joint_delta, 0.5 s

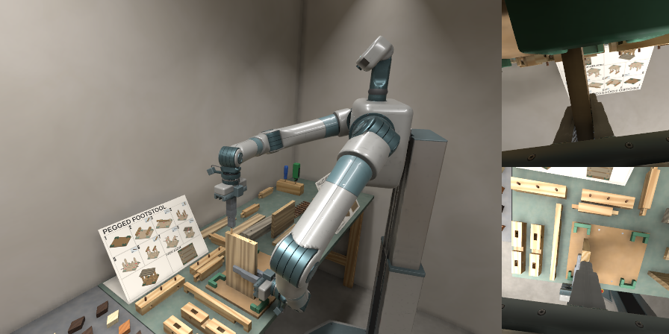R joints 75 -17 -85 69 73 -94 104, 527 248 294, 0 0 -100, -34 -94 0, 0. L joints 39 48 -121 94 -82 -80 -38, 497 261 116, 94 -35 2, 35 94 0, 18. Torso joints 929. Base. Camera 192 1148 823, 27 -91 -31, -96 -28 1

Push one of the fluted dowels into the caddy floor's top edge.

R484498490486487514491501 L502501499502504505499482 B500500500
